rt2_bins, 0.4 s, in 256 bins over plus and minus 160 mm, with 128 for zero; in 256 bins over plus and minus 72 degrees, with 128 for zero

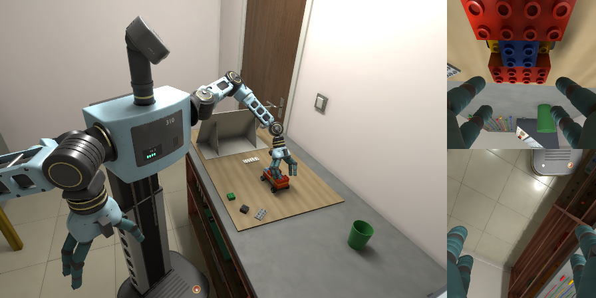R 350 -320 1253, 0 0 -100, 0 100 0, 112, tips 19 -66 131, 19 66 131, -19 66 131, -19 -66 131. L 360 501 981, 52 -27 -81, 44 90 -2, 75, tips 18 44 131, 19 -46 131, -19 -42 131, -19 42 131. Base. Camera 717 -421 1702, -53 66 -53, 76 64 4

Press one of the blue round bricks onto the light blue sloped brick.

0 128 128 128 128 128 128 0 128 128 128 128 128 128 128 128 128 128 128 128 129 128 155 130 130 137 143 128 119 128 128 138 128 128 138 128 128 118 128 128 128 128
